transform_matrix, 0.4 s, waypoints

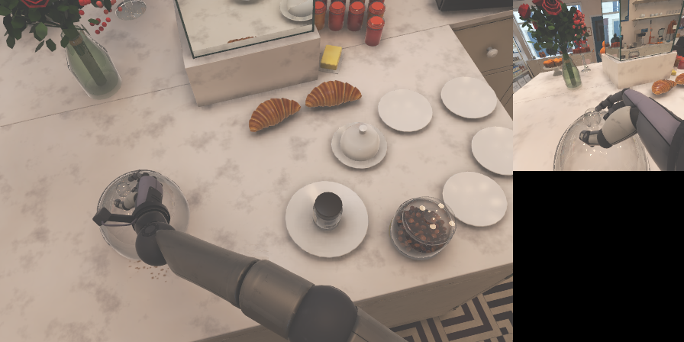R 794 -203 145, 81 17 -56, 21 -98 0, 27, tips 13 12 104, 12 67 106, 5 36 62, -9 34 56. Camera 327 -72 847, 33 -37 -87, -84 -54 -9
matrix: 0.544 0.210 0.812 0.794 0.117 -0.978 0.174 -0.203 0.831 0.000 -0.557 0.145; gripper: 0.027; thumb: 0.013 0.012 0.104; index: 0.012 0.067 0.106; middle: 0.005 0.036 0.062; ring: -0.009 0.034 0.056

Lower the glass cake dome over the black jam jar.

matrix: 0.544 0.210 0.813 0.794 0.117 -0.978 0.174 -0.204 0.831 0.000 -0.556 0.146; gripper: 0.014; thumb: 0.013 0.020 0.105; index: 0.013 0.056 0.106; middle: 0.005 0.037 0.062; ring: -0.009 0.034 0.055
